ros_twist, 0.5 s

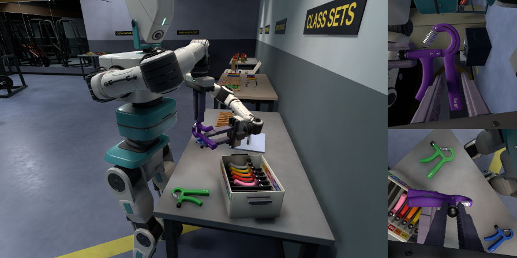R 306 -32 303, -1 1 -100, -82 57 1, 17. L 351 -58 227, -58 -81 0, -8 6 -99, 34. Base. Camera 616 -768 606, -38 83 -40, 91 41 -1

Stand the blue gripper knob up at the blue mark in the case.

right_twist: {linear: {x: 0.004, y: 0.000, z: -0.001}, angular: {x: 0.00, y: 0.00, z: -0.03}}
right_gripper: {position: 0.000}
left_twist: {linear: {x: 0.049, y: 0.074, z: -0.002}, angular: {x: 0.01, y: -0.02, z: 0.00}}
left_gripper: {position: 0.034}
cmd_vel: {linear: {x: 0.000, y: 0.000}, angular: {z: 0.000}}
